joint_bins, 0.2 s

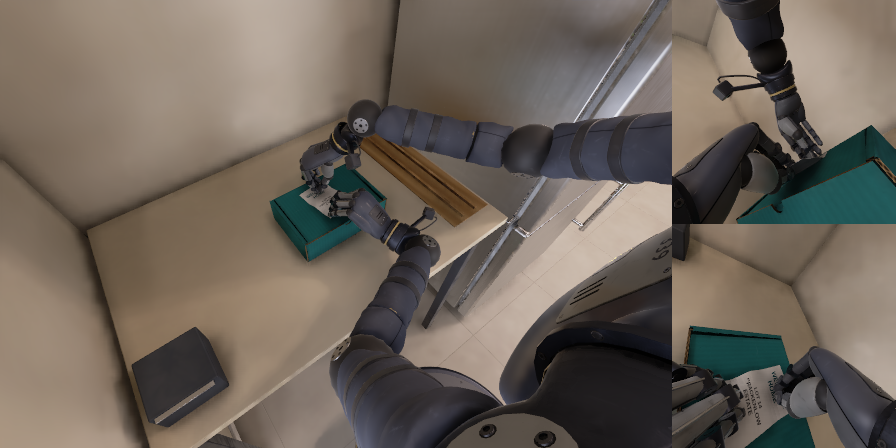R joints 49 11 -50 62 51 -56 -17, 641 -13 887, 1 0 -100, 65 76 1, 0, tips 14 41 124, 21 50 125, 4 49 125, -12 51 122, -27 52 110. L joints 27 -4 -75 61 107 89 -74, 562 -19 898, 83 30 -47, -44 -15 -88, 0, tips 15 -39 125, 23 -49 125, 4 -50 124, -12 -44 120, -28 -49 110. Torso joints 791. Base. Camera 149 273 1474, 50 -34 -79, -58 -81 -2

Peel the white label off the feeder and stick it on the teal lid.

126 130 128 134 126 127 131 1 131 147 117 127 117 123 129 123 126 128 128 128 128 128 128 128 128 128 128 128 128 128 1 128 128 128 128 127 128 128 128 128 128 127 129 128 128 128 128 128 128 128
